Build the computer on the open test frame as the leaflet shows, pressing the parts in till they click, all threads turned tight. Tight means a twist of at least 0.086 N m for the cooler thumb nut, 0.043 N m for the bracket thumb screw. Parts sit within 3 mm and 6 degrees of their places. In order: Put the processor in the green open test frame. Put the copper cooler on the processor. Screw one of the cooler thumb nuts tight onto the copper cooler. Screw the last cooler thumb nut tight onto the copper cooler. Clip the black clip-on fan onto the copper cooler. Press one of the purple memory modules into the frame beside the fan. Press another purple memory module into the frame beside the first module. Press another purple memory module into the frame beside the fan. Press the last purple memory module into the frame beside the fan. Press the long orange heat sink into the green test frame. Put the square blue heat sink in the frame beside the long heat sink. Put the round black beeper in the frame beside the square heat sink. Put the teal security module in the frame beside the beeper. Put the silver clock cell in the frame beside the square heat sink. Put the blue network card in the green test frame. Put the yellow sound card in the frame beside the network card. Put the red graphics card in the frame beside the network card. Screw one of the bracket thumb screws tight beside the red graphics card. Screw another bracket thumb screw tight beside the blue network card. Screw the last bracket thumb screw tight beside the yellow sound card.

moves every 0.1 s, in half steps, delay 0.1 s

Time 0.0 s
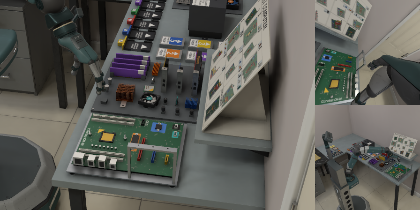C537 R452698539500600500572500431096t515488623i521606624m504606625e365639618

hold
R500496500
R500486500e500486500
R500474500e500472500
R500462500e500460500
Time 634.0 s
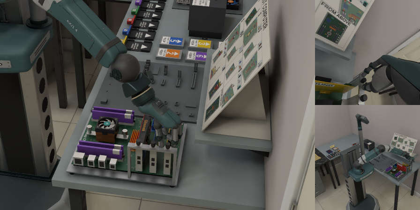C537 R509724504507600495581491442001t503534625i527556626m506544569e414636566

Rt507510499i495490498
Rt510511498i494488496
Rt510506499i496493497
hold
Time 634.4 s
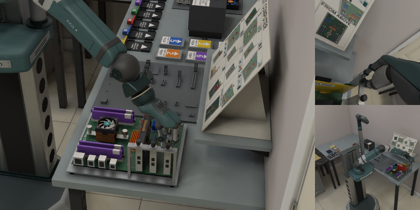C537 R509724504507600495581491442000t506539625i524552626m506544569e414636566

Ri497493497
Rt510507498i496492497
Rt510508497i496492496
Rt510509497i496491496
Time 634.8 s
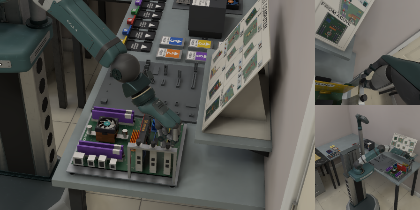C537 R509724504507600495581491442000t508536625i522554626m506544569e414636566

Rt510510497i497490496
Rt509511496
hold
Rt503498500i499501500
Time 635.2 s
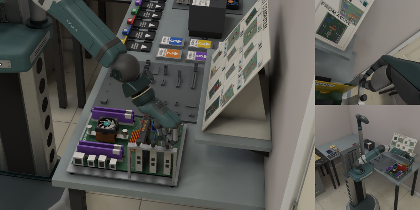C537 R509724503507600495581491442001t514534625i517556626m506544569e414636566

Rt502495500i499504500
Rt501495500i499505500
Rt496498500i503503500
Rt491501500i508500500
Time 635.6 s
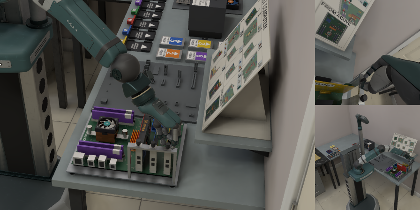C537 R509724504507600495581491442008t516530625i516560626m506544569e414636566

Rt488505500i510496500
Rt491506500i509494500
Rt498507500i503493499
Rt505510499i497490497
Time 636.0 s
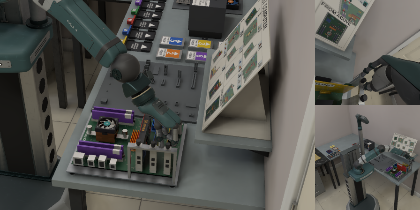C537 R509724504507600495581491442001t503534625i528556626m506544569e414636566

Rt510511498i494488496
Rt510506499i495492498
hold
Rt509506499i496493497
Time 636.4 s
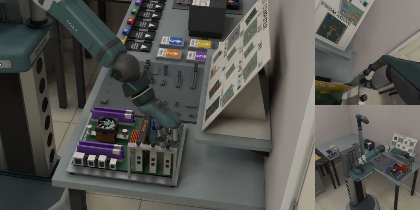C537 R509724504507600495581491442000t507537625i524552626m506544569e414636566

Rt509508498i496492496
Rt509509497
Rt510509497i497491496
Rt509510496i497490495
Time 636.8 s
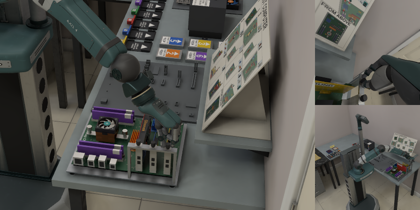C537 R509724504507600495581491442000t510535625i521555626m506544569e414636566

Rt509511496
Ri499489496
Rt503500500i498501500
Rt502497500i498503500
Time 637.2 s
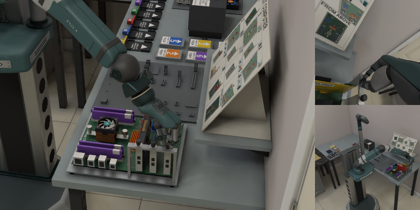C537 R509724503507600495581491442002t514534625i516557626m506544569e414636566

Rt501495500i499504500
Rt499497500i502503500
Rt494499500i507501500
Rt490503500i510497500
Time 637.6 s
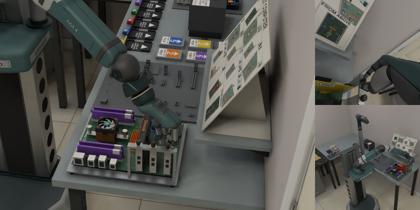C537 R509724504507600495581491442008t514530625i517560626m506544569e414636566

Rt489506500i509495500
Rt495507499i505494499
Rt502509499i499492498
Rt508511499i495489497
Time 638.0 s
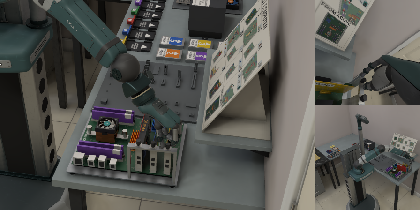C537 R509724504507600495581491442000t505537624i527553625m506544569e414636566

Rt509510499i494489497
Rt510506500i496493498
Rt510506499
Rt510506498i497493496
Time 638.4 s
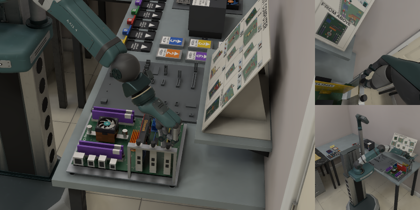C537 R509724504507600495581491442000t507538625i524552626m506544569e414636566

Rt510507497i496492496
Rt510508497
Rt510510497i497491496
Ri497490496
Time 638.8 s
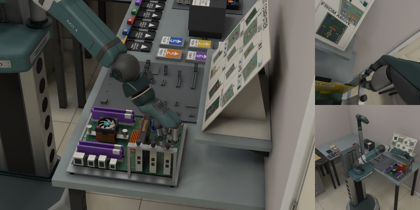C537 R509724504507600495581491442000t510535625i520555626m506544569e414636566

hold
Rt507512496
Rt502498500i500502500
Rt501495500i499505500
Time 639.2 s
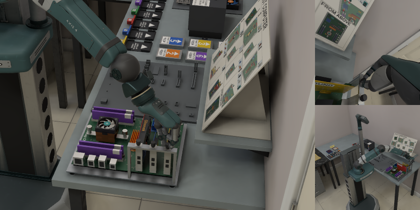C537 R509724503507600495581491442001t515534625i516556626m506544569e414636566

Rt500495500i501504500
Rt495498500i504502500
Rt491502500i509499500
Rt488505500i510495500
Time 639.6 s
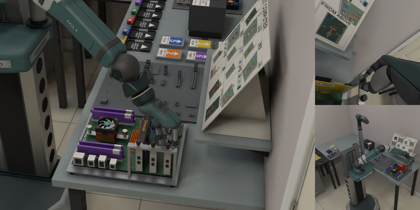C537 R509724504507600495581491442007t511530625i520560626m506544569e414636566

Rt492507499i507494499
Rt499508499i501493499
Rt506510499i496490498
Rt510511499i495489497
